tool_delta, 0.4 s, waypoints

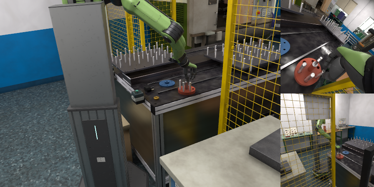R 288 634 1519, 7 100 1, 76 -6 65, 21, tips 15 27 124, 24 62 125, 6 64 126, -10 41 61. Base. Camera 747, -3 43 90, 100 7 0

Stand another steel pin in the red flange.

R536512426494492504503t500500500i500503500m500503500r500499505 B500500500
